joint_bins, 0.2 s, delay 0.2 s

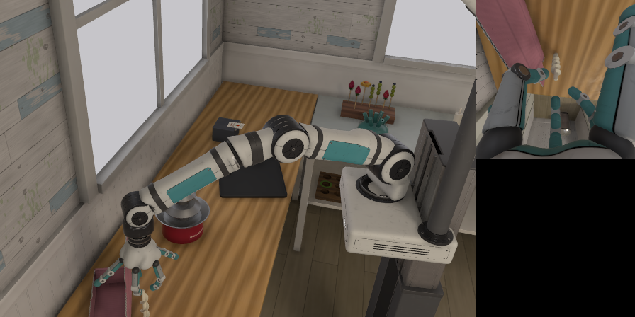R joints -27 65 51 0 64 -100, 705 322 1001, 1 0 -100, -60 80 -1, 48, tips 0 -32 147, 113 -36 129, 19 26 147, -19 26 147, -111 -36 131. Torso joints 813. Base. Camera 378 1226 2004, 8 -84 -53, -99 -12 5

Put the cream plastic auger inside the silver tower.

128 131 125 129 128 127 51 128 131 128 128 128 128 126 126 128 130 126 128 128 128 128 128 128 128 128
